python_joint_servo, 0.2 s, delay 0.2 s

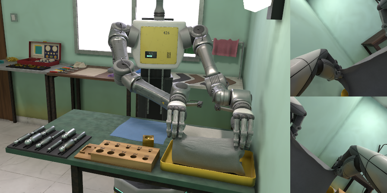R joints 66 7 -72 48 -11 -64 99, 882 23 905, 60 -14 -79, 77 -19 61, 0, tips 17 43 135, 26 55 136, 6 51 135, -11 51 132. L joints 50 14 -8 54 23 -26 -2, 945 217 903, 59 -14 -79, -77 18 -61, 0, tips 17 -44 136, 25 -54 136, 6 -52 135, -11 -51 132. Torso joints 698. Base. Camera 1780 -116 1303, -96 3 -28, 2 100 2
right.servo_j([1.158, 0.127, -1.264, 0.834, -0.200, -1.112, 1.734])
right.gripper.move(0.000)
right.move_thumb(0.017, 0.043, 0.135)
right.move_index(0.026, 0.055, 0.136)
right.move_middle(0.006, 0.051, 0.135)
right.move_ring(-0.011, 0.051, 0.132)
left.servo_j([0.873, 0.244, -0.148, 0.938, 0.409, -0.445, -0.031])
left.gripper.move(0.000)
left.move_thumb(0.017, -0.044, 0.136)
left.move_index(0.025, -0.054, 0.136)
left.move_middle(0.006, -0.052, 0.135)
left.move_ring(-0.011, -0.051, 0.132)
torso.move(0.698)
base.move(0.000, 0.000, 0.000)

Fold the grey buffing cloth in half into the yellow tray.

right.servo_j([1.153, 0.124, -1.268, 0.827, -0.208, -1.108, 1.743])
right.move_thumb(0.020, 0.063, 0.127)
right.move_index(0.022, 0.042, 0.131)
right.move_middle(0.006, 0.046, 0.133)
right.move_ring(-0.011, 0.052, 0.132)
left.servo_j([0.870, 0.244, -0.150, 0.931, 0.414, -0.434, -0.036])
left.move_thumb(0.020, -0.065, 0.128)
left.move_index(0.022, -0.043, 0.131)
left.move_middle(0.006, -0.047, 0.133)
